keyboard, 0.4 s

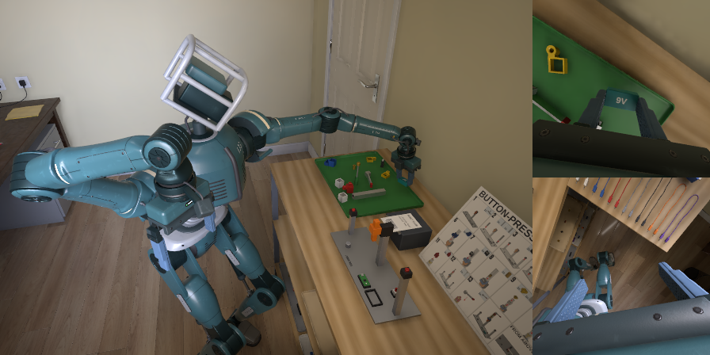R -166 480 501, 0 100 0, -57 0 -82, 110. L 535 848 1222, 15 98 9, 50 0 -87, 47. Base. Camera 916, -2 56 83, 100 4 0

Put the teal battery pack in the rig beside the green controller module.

L> a20 r15 s12 x10
